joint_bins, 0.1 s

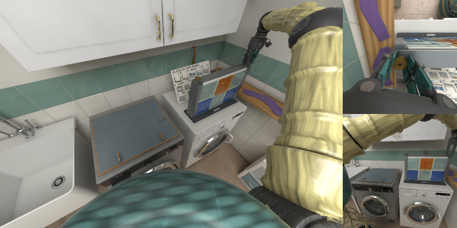R joints 122 31 1 38 -17 -81 151, 900 -698 1222, 0 0 -100, -8 100 0, 28. Torso joints 742. Base. Head -8 48. Camera 129 -12 1588, 66 -9 -75, -14 -99 0

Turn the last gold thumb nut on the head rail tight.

128 128 128 128 128 128 126 46 128 128 128 128 128 128
